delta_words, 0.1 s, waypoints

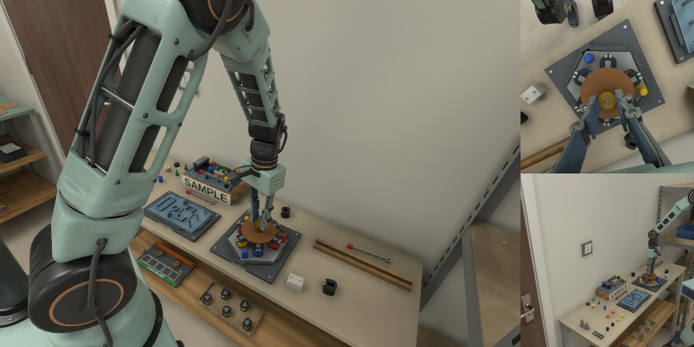R 29 528 549, 0 100 0, -72 0 69, 27. Base. Camera 1467, 3 56 83, 100 -6 0

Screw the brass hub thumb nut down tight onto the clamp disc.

R right 0 cw 31 close 11
